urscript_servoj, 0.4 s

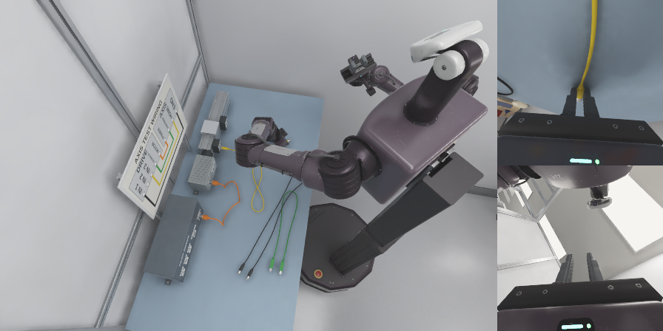R joints -9 27 -5 121 -34 77 -59, 325 -120 1395, -22 51 83, -31 -84 44, 24. L joints 65 22 -115 67 -31 14 40, 466 25 866, -7 -49 -87, 99 -14 0, 11. Torso joints 929. Base. Camera -65 580 2149, 38 -24 -90, -61 -79 -4
servoj([-0.1541, 0.4771, -0.0913, 2.1068, -0.5854, 1.3399, -1.0303]) # right
rq_move(199) # right
servoj([1.1375, 0.3800, -2.0030, 1.1675, -0.5452, 0.2477, 0.6972]) # left
rq_move(228) # left
set_torso([0.929])
set_base([0.000, 0.000, 0.0000])

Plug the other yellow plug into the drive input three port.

servoj([-0.1553, 0.4786, -0.0928, 2.1069, -0.5853, 1.3409, -1.0328]) # right
servoj([1.2493, 0.5275, -1.9693, 1.4202, -0.6036, 0.1804, 0.7823]) # left
rq_move(255) # left
set_base([0.000, 0.000, 0.0001])
